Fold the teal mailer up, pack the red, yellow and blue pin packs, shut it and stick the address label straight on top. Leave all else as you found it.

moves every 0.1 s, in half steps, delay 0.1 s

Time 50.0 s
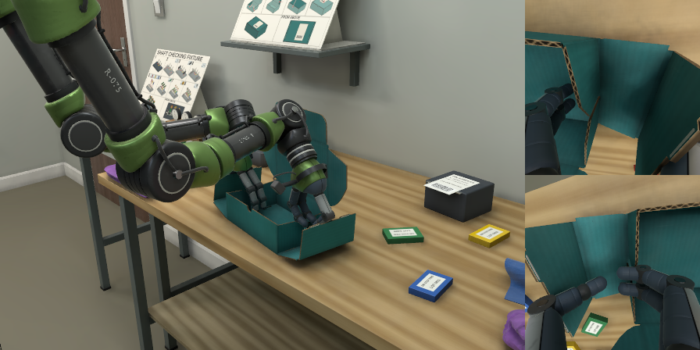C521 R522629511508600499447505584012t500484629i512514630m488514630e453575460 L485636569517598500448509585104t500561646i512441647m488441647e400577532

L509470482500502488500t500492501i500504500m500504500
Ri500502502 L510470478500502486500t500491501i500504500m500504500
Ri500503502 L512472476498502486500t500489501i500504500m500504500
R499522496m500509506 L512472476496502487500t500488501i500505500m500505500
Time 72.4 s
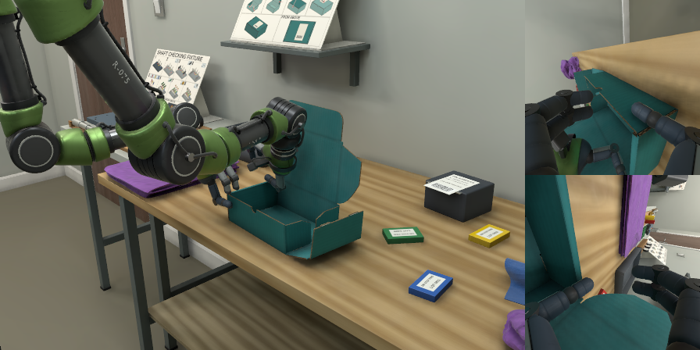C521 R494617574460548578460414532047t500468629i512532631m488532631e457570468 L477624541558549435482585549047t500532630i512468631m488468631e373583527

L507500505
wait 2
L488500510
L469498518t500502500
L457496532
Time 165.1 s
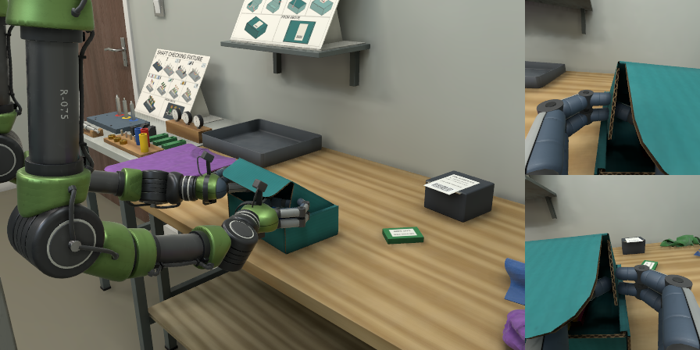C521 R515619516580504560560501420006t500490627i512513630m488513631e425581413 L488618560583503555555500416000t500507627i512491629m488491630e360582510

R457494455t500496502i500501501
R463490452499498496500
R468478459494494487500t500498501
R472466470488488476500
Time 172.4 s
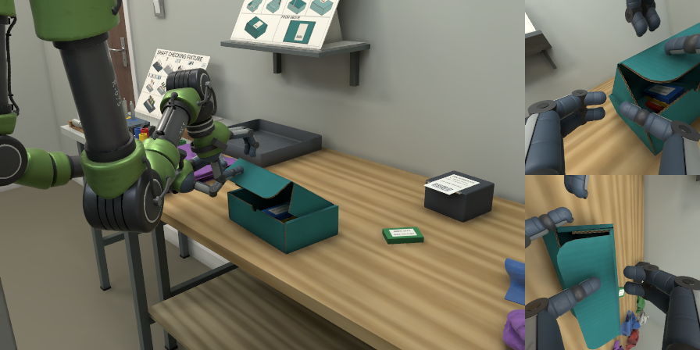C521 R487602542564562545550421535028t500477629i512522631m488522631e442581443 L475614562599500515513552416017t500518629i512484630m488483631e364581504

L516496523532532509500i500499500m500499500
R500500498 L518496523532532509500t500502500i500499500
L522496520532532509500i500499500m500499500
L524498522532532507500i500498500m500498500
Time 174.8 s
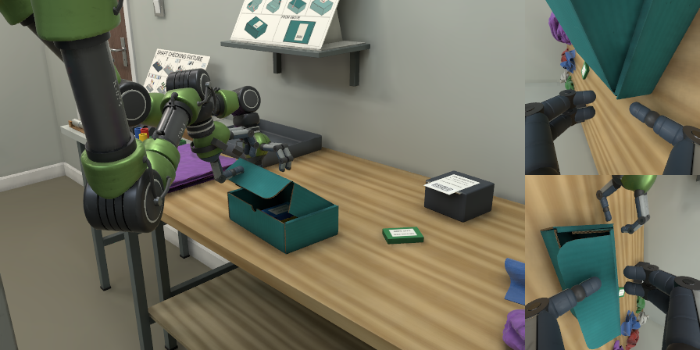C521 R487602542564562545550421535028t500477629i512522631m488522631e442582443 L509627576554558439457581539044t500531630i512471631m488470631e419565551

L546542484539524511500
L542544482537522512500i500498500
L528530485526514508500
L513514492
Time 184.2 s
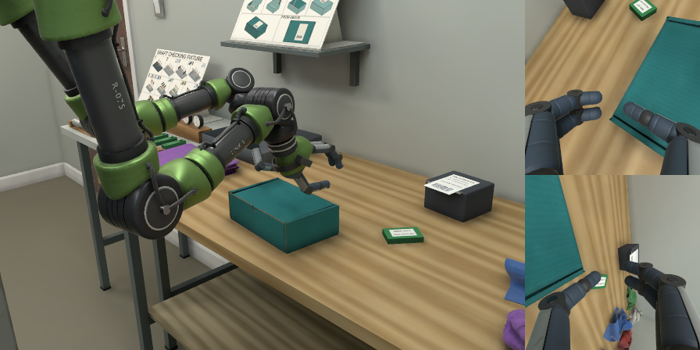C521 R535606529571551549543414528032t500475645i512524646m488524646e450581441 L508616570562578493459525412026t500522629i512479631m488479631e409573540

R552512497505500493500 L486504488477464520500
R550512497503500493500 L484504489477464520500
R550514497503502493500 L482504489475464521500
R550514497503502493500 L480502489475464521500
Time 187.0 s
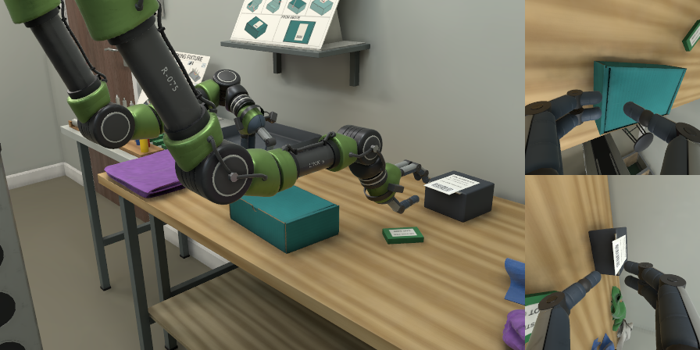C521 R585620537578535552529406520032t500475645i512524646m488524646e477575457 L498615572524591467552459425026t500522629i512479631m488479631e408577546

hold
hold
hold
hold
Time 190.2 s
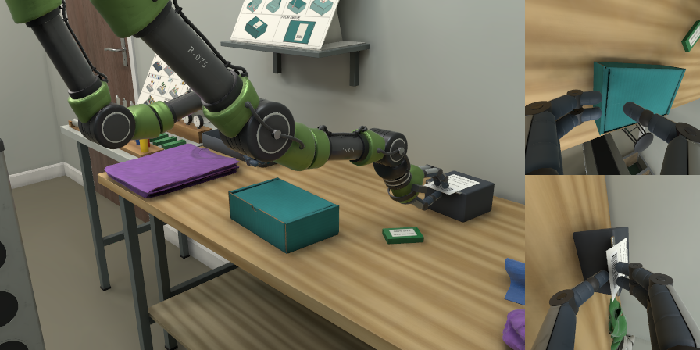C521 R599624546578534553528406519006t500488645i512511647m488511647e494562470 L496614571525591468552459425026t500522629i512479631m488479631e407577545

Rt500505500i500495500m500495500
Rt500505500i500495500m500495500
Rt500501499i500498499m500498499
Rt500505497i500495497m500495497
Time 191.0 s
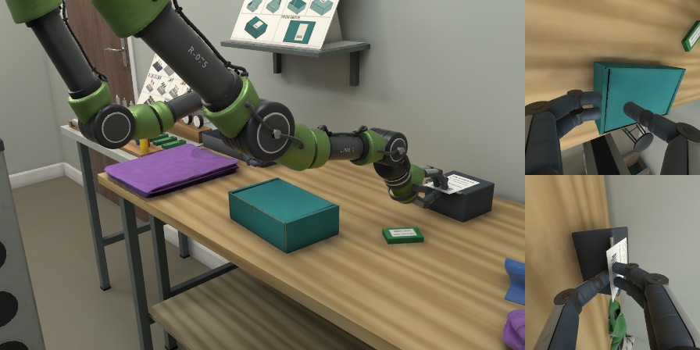C521 R599624546578534553528406519000t500492644i512507646m488507646e494561470 L496614571525591468552459425026t500522629i512479631m488479631e407577545

R495490497
R493480497
R493472495
R491470495t500507497
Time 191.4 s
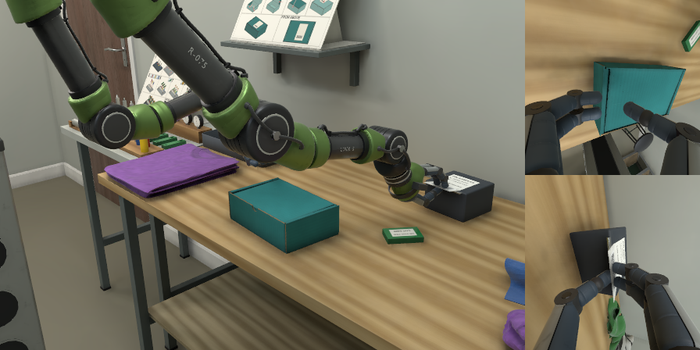C521 R599622546578534553528406519000t500493644i512507646m488507646e494562469 L496614571525591468552459425026t500522629i512479631m488479631e407577545

R491466495
R493466495
R491458494
R486450490
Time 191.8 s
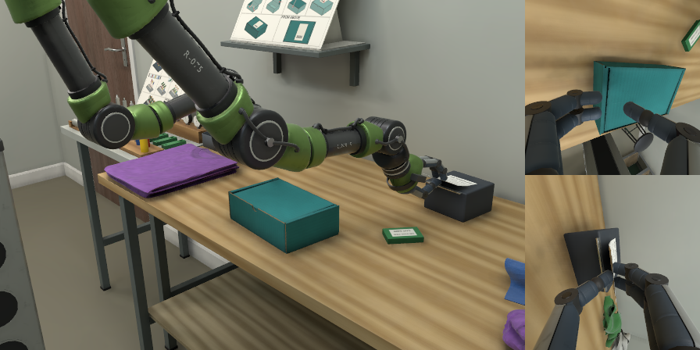C521 R597616545578534553528406519000t500494644i512507646m488507646e491565467 L496614570525591468552459425026t500522629i512479631m488479631e407577545

R481444487
R479440485
R477440484
R471440485
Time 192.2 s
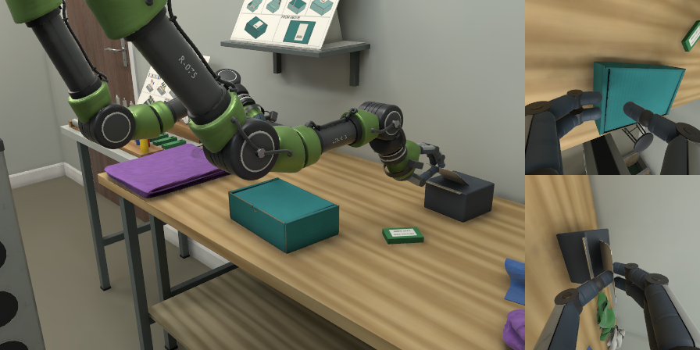C521 R594606543578534553528406519000t500494644i512507646m488507646e487568464 L496614571525591468552459425026t500522629i512479631m488479631e407577545

R445444487
R413446493
R387456496
R375464496
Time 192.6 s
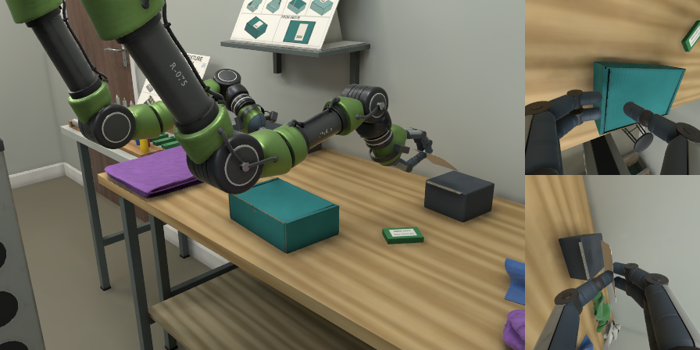C521 R584598541578534553528406519000t500494644i512507646m488507646e481572461 L496614571525591468552459425026t500522629i512479631m488479631e407577545

R371476496
R369484497
R369494497
R369500497
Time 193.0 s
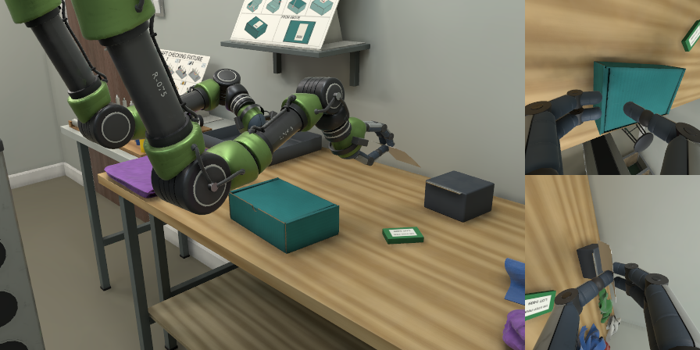C521 R562594541578534553528406519000t500494644i512507646m488507646e467578455 L496614571525591468552459425026t500522629i512479631m488479631e408577545

R369504497
R369508495500498500500
R369510495
R369512495
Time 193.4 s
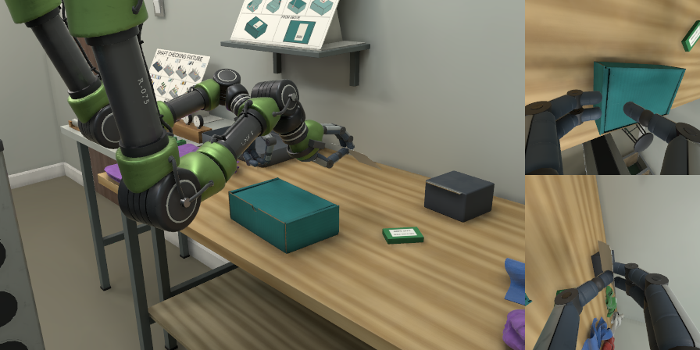C521 R537596540578534553528406520000t500494644i512507646m488507646e453582444 L496614571525591468552459425026t500522629i512479631m488479631e408577545

R369514497
R371514496
R371512494
R377510493
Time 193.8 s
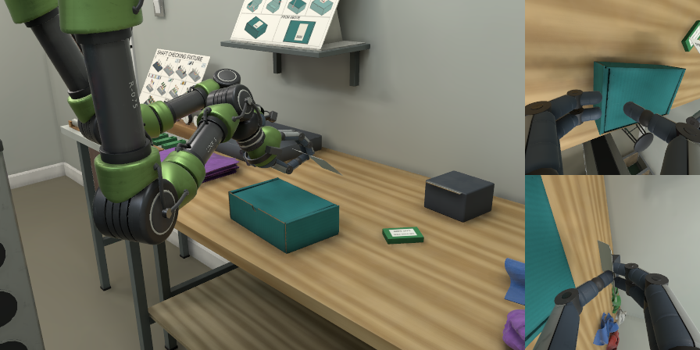C521 R514598540578534553528406520000t500494644i512507646m488507646e447583435 L496614571525591468552459425026t500522629i512479631m488479631e408577545

R414506495
R455502496
R487500498
hold
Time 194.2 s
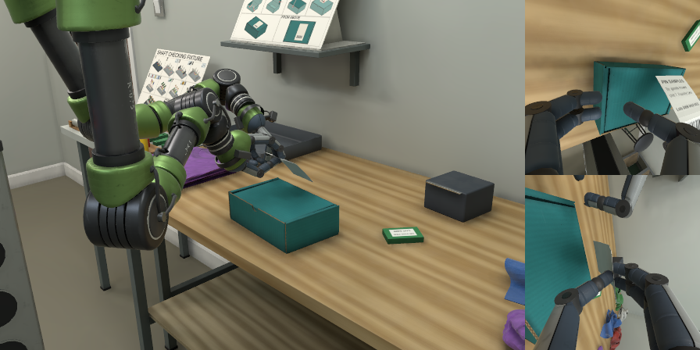C521 R503599540578534553528406520000t500494644i512507646m488507646e446583431 L496614571525591468552459425026t500522629i512479631m488479631e408577545

hold
hold
R498508498
R498518498500498500500
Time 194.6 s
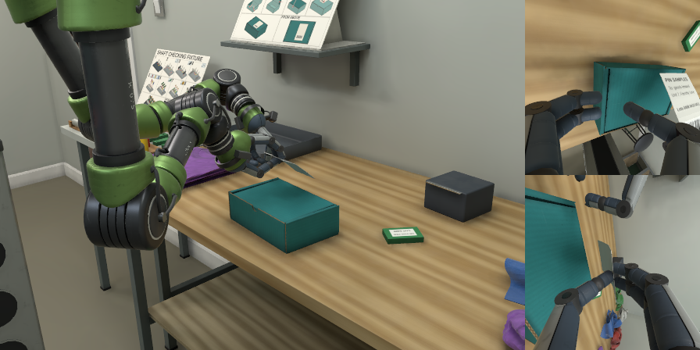C521 R503599540578534553528406520000t500494644i512507646m488507646e446583431 L496614571525591468552459425026t500522629i512479631m488479631e408577545

R498528500
R498530500
R498528498
R495528497t500505498i500492496m500492496
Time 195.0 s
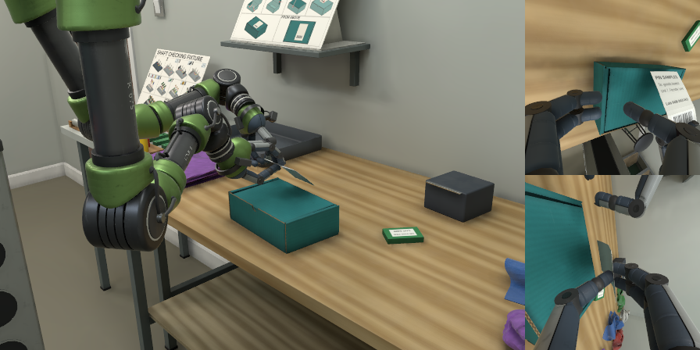C521 R503604540577534554528406520000t500494644i512507646m488507646e446583430 L496614571525591468552459425026t500522629i512479631m488479631e408577545

R493528495
R491526494
R488524490498500502500
R486522488497500505500
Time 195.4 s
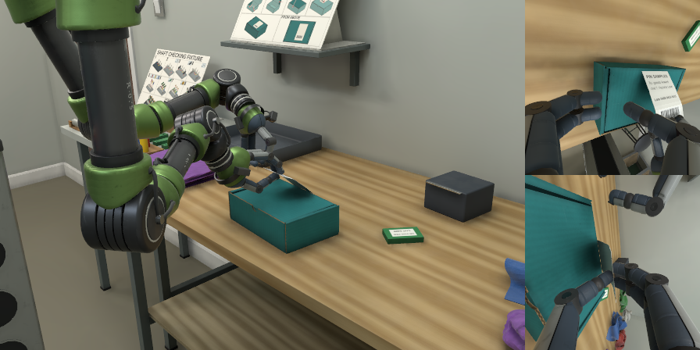C521 R502609539577534554528406520000t500494644i512507646m488507646e446583429 L496614571525591468552459425026t500522629i512479631m488479631e408577545

R484522489495500507500
R484522489495500509500
R484522489494500511500
R484522489494500511500
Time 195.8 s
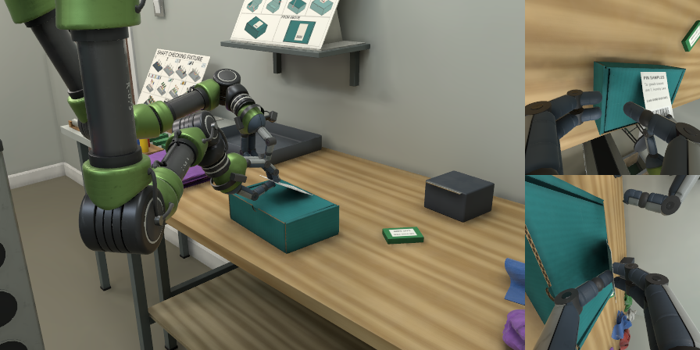C521 R499613537575540552533408523000t500494644i512506646m488507646e445583428 L496614571525591468552459425026t500522629i512479631m488479631e408577545

R486524488492500512500
R488522490494500509500
R491516494495500507500
hold
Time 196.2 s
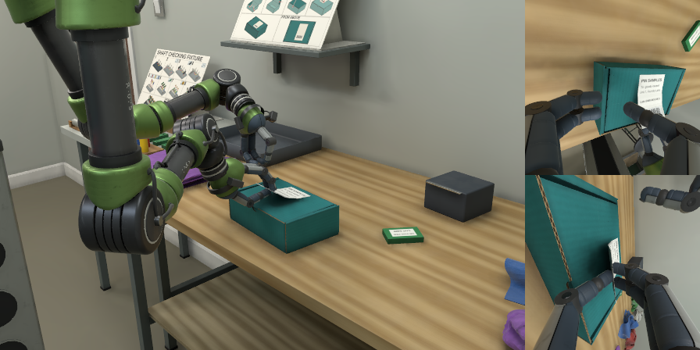C521 R497617536573546551538411526000t500494644i512506646m488507646e445583428 L496614571525591468552459425026t500522629i512479631m488479631e408577545

hold
hold
L519502470
L539506444
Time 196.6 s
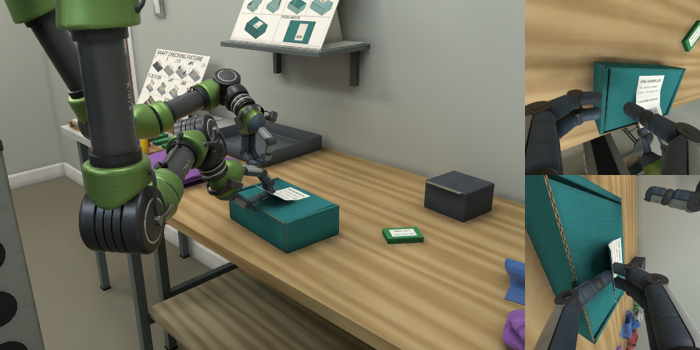C521 R497618536572547550539412527000t500494644i512506646m488507646e445583428 L497614570525591468552459425026t500522629i512479631m488479631e408577545

L555508423
L559508418
L561510418
L559510418
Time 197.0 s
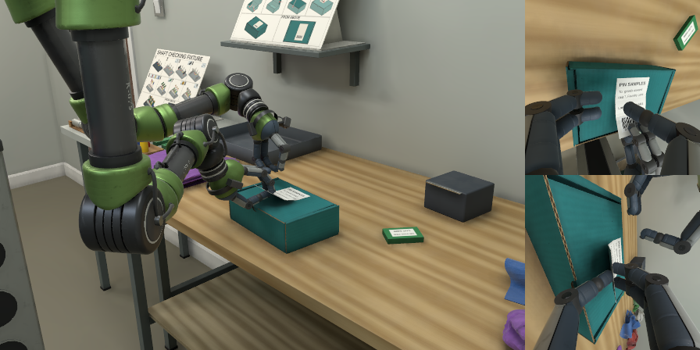C521 R497618536572547550539412527000t500494644i512506646m488507646e445583428 L505615558524591468552460425026t500522629i512479631m488479631e410577542

L558512417
L553514421
L537522445
L517530471
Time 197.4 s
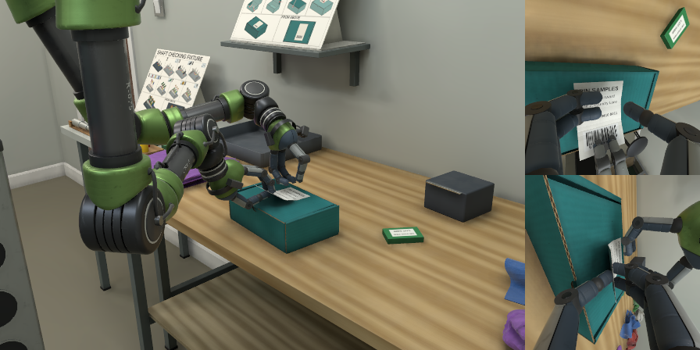C521 R497618536572547550539412527000t500494644i512506646m488507646e445583428 L516619544524591468552460425026t500522629i512479631m488479631e415576538

L504536489
L498536498
L498526500
Lm500498501
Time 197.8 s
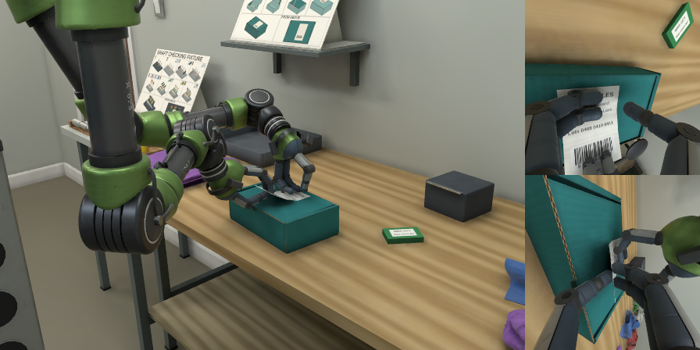C521 R497618536572547550539412527000t500493644i512506646m488507646e445583428 L517622543525591468552460425025t500522629i512480630m488481630e415576538

L498520498498502500500
Li500497502m500496502
Li500496503
Lm500494503
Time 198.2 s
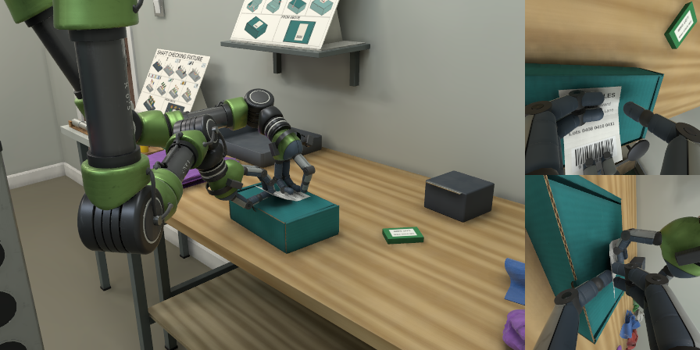C521 R497618536572547551539412527000t500493644i512506645m488506646e445583428 L517623543524592470552461424024t500522629i512482629m488482629e415576538

Li500495503
Li500495504m500493503
R502496500496500503500t500503499i500497499m500496499 Li500494504m500493503
R504492501493500507500t500501500i500499500m500499500 Li500494504m500492503
R509488505492500512500t500498500i500502500m500502500 Li500494504m500492503
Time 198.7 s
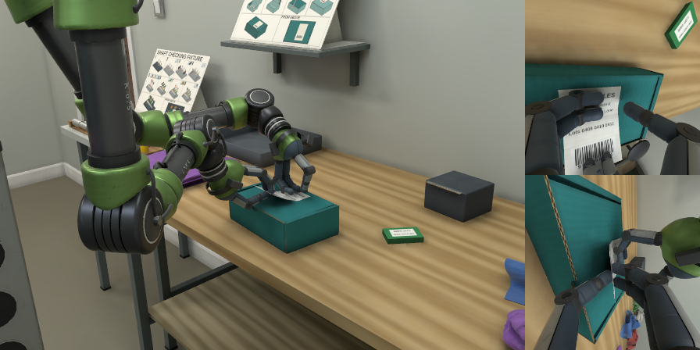C521 R497618536572547550539412527000t500493644i512506646m488507646e446583428 L517623543524592470552462424024t500522629i512481630m488481630e416576538

R511486506491500516500t500497500i500503500m500503500 L498518498m500492503
R514486508489500516500t500499500i500500499m500500499
R512486508489500516500t500499500i500501500m500501500 Li500494503m500492503
R511488506490500514500t500489500i500510500m500510500 Li500494503m500492503
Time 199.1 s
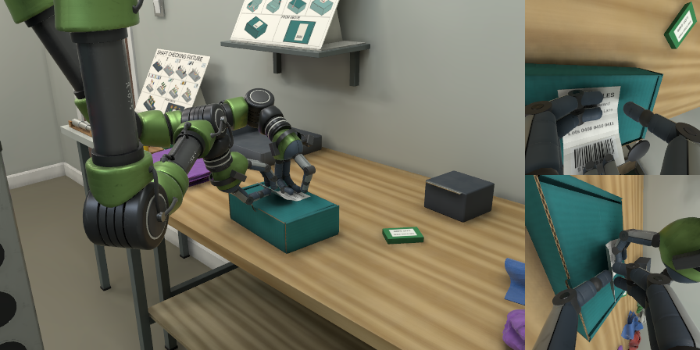C521 R498615537567557547547418532000t500491644i512508645m488508646e447583435 L517623542524592470552462424025t500522629i512480631m488480630e416576538

Rt500479500i500517501m500517501
Rt500477500 Li500494503m500492503
Rt500482500i500510501m500510501
R500500500t500489499 Li500494503m500492503
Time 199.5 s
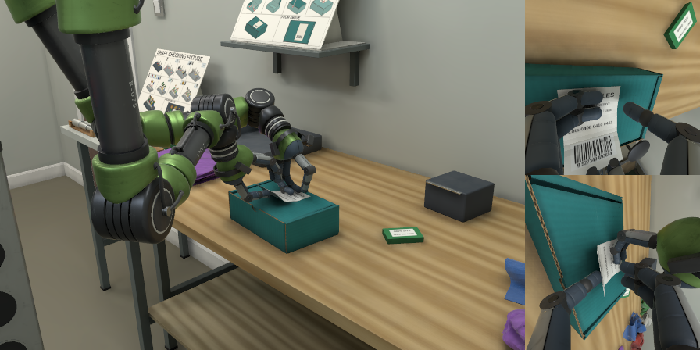C521 R499614537565561545550421535031t500474645i512521646m488521646e448583437 L517623542524592470552462424026t500522629i512480631m488480631e416576538

Rt500495500m500502500
Rt500499500 Li500494503
Rt500502501i500501500
R498500502t500504501 Lm500492502
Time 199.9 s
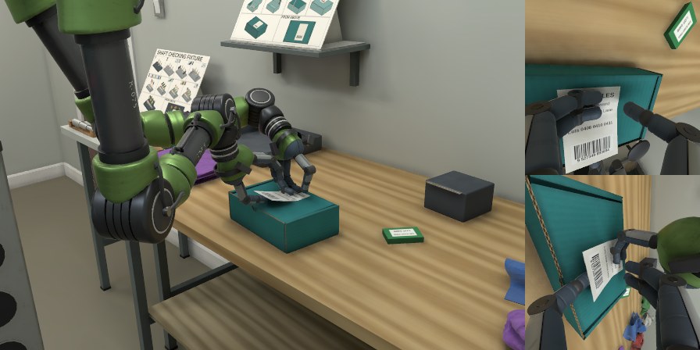C521 R499614537565561545550421535044t500464645i512525647m488526647e448583437 L517623542524592470552462424026t500522629i512479631m488479631e416576538

Rt500505501
Rt500505501
Rt500505500
Rt500504500
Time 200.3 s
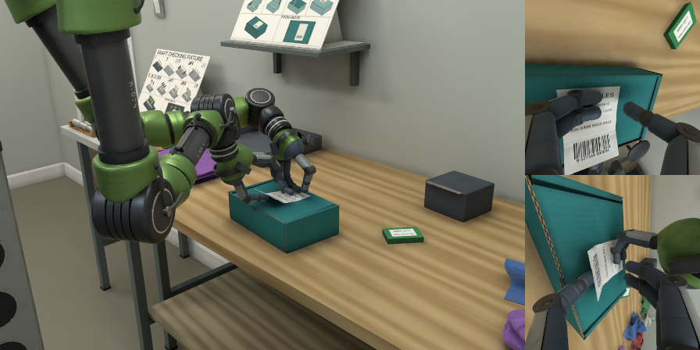C521 R499614537565561545550421535039t500469646i512526647m488526647e448583438 L517623542524592470552462424026t500522629i512479631m488479631e416576538

Rt500504500
hold
R500500500t500502500
R493500495
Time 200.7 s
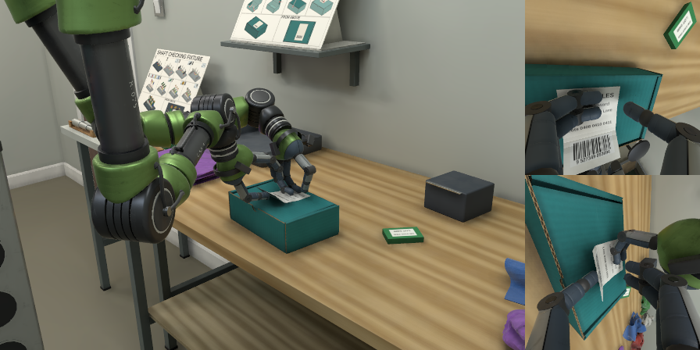C521 R499614537565562545550421535035t500474646i512526647m488526647e448583438 L517623542524592470552462424026t500522629i512479631m488479631e416576538

R486500490 Li500495502
R481502487
R479502485
R474498482t500500499
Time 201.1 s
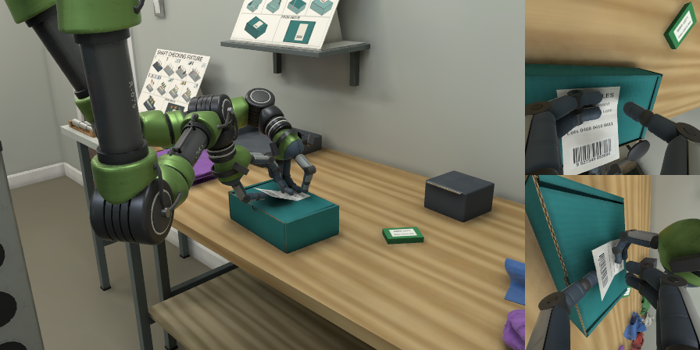C521 R498615536565561545550421535035t500474646i512526647m488526647e447583435 L517623542524592470553462424026t500522629i512479631m488479631e415576538

R474496480t500499499 Lm500493502
R479494483
hold
Lm500494502
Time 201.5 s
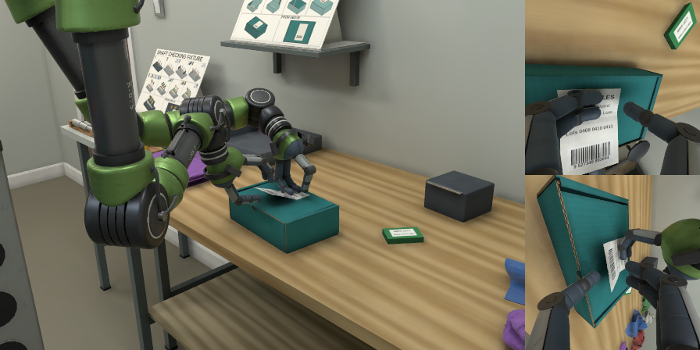C521 R494614534565561545550421535035t500473645i512526647m488526647e446583433 L517623542524592470552462424027t500522629i512479631m488478631e416576538

R500502502
hold
Lm500495502
hold
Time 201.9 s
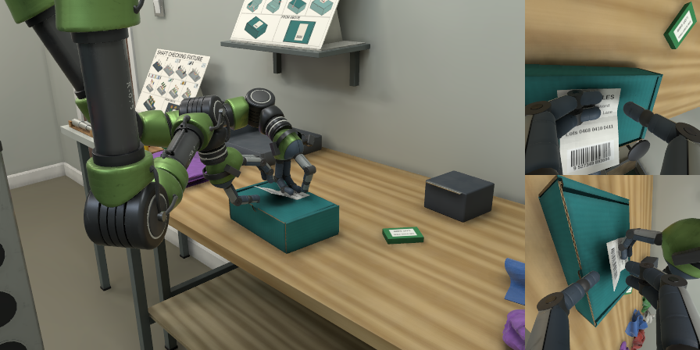C521 R494614534565562545550421535036t500473645i512526647m488526647e446583433 L517623542524592470552462424027t500522629i512479631m488478631e416576538

hold
R486488476506500491500t500499500m500501500
R473476450513500481500t500496500i500504500m500504500
R475468425515500479500t500495500i500505500m500505500
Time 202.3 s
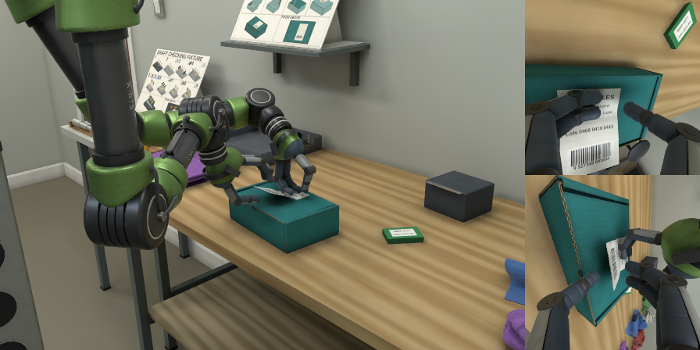C521 R493614533565560546550420534036t500473645i512526647m488526647e446583431 L517623543524592470552462424027t500522629i512479631m488478631e416576538

R489466415513500481500i500504500 Lm500495502
R502468410510500486500t500493500i500507500m500507500 Lm500496502
R506468410508500486500t500496500i500504500m500504500 Li500494502
R507468411508502488500t500492500i500509500m500509500
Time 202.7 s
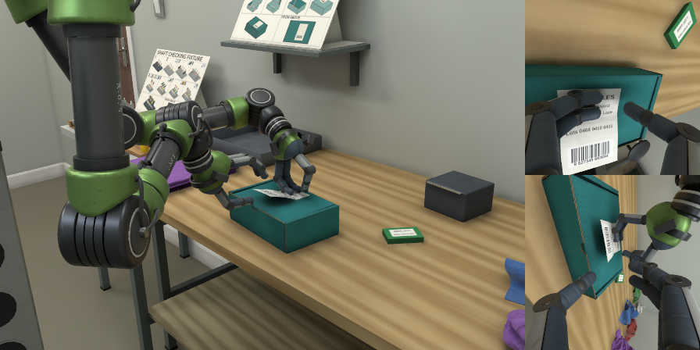C521 R491607517572548550540412527049t500466645i512532647m488533647e442579408 L517623543524592470552462424026t500522629i512479631m488479631e416576538

R507468411508502488500t500497500i500504500m500504500
R507468411508500488500t500491500i500510500m500510500
R506470418508500488500i500507500m500507500
R504478442505500491500t500494500
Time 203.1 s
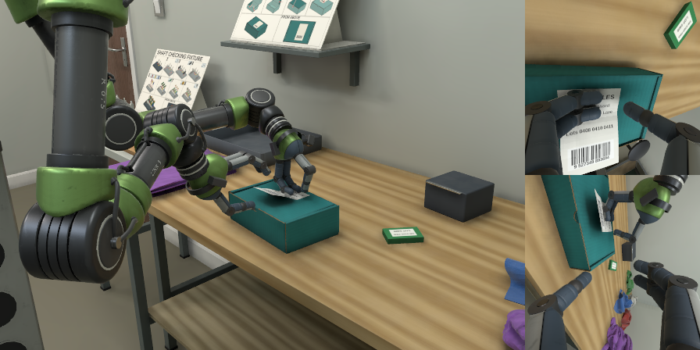C521 R492602503574542552535409524061t500461645i512539647m488539647e438574395 L517623543524592470552462424027t500522629i512479631m488479631e416576538

R503488471 Lm500497502
hold
hold
hold
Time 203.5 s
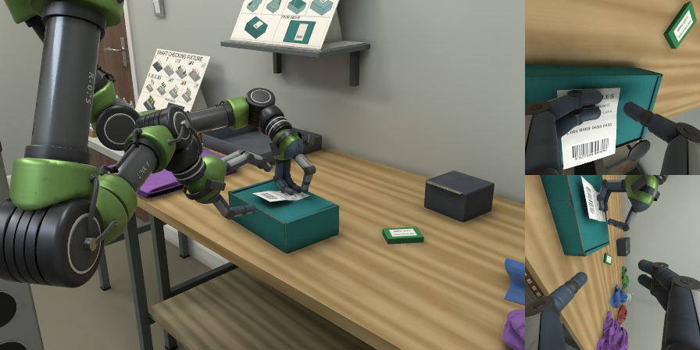C521 R492599496576538553531407522072t500455645i512544647m488544647e435570387 L517623543524592470552462424027t500522629i512479631m488479631e416576538

hold
hold
R500502502
hold
